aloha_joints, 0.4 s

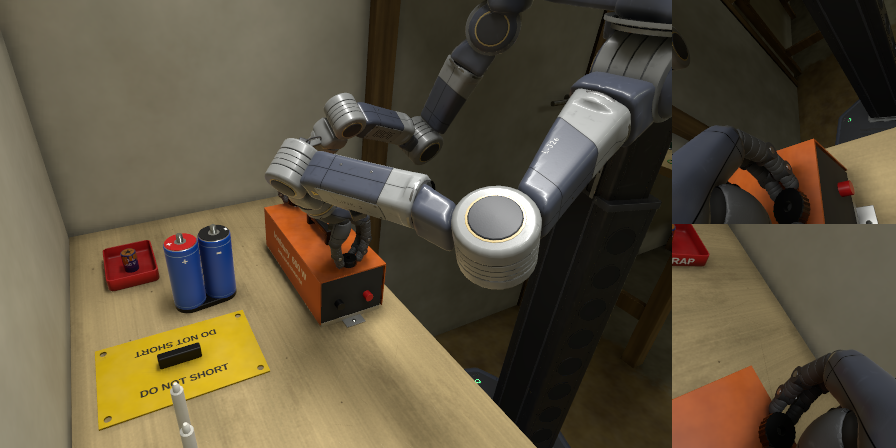R joints 30 27 -60 98 -12 -99 69, 498 -186 128, 1 0 -100, 74 -67 0, 25, tips 15 27 124, 24 66 125, 6 66 125, -10 43 56, -22 42 51. L joints 24 61 -80 69 96 -94 -99, 422 58 129, 0 0 -100, 79 61 0, 24, tips 14 -27 124, 24 -66 125, 6 -66 125, -10 -43 56, -22 -42 51. Torso joints 687. Base. Camera 566 731 611, -15 -84 -51, -99 16 3
[0.420, 1.061, -1.400, 1.203, 1.675, -1.637, -1.728, 0.25, 0.014, -0.027, 0.124, 0.024, -0.066, 0.125, 0.006, -0.066, 0.125, -0.010, -0.043, 0.056, -0.022, -0.042, 0.051, 0.524, 0.470, -1.042, 1.705, -0.210, -1.722, 1.198, 0.26, 0.015, 0.027, 0.124, 0.024, 0.066, 0.125, 0.006, 0.066, 0.125, -0.010, 0.043, 0.056, -0.022, 0.042, 0.051, 0.687, 0.000, 0.000, 0.000]

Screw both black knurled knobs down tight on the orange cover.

[0.646, 0.948, -1.419, 1.442, 1.541, -1.396, -1.250, 0.33, 0.015, -0.023, 0.124, 0.024, -0.071, 0.125, 0.006, -0.071, 0.125, -0.010, -0.043, 0.056, -0.021, -0.041, 0.051, 0.822, 0.390, -1.142, 1.812, 0.017, -1.421, 0.585, 0.34, 0.015, 0.022, 0.125, 0.024, 0.071, 0.126, 0.006, 0.071, 0.125, -0.010, 0.043, 0.056, -0.022, 0.042, 0.051, 0.688, 0.000, 0.000, 0.000]
